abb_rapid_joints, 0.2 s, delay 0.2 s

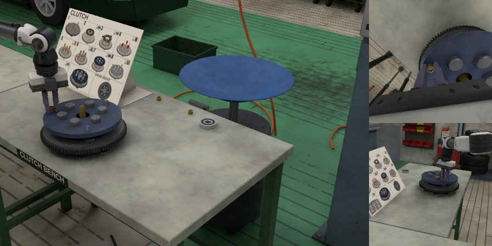R joints -91 93 101 139 -84 -80 -129, 530 122 107, 0 0 -100, 99 -15 0, 16. Torso joints 641. Base. Camera 63 -1258 820, 51 71 -48, 82 -57 1
MoveAbsJ [-91.2,93.2,101.1,138.8,-83.8,-80.4,-129.3], vmax, fine, tool0;
g_MoveTo 16.2;
Set_torso [641.5];
Set_base [0.0,0.0,0.0];

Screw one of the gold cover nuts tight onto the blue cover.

MoveAbsJ [-90.8,95.6,101.7,138.7,-85.1,-77.9,-84.0], vmax, fine, tool0;
g_MoveTo 9.3;
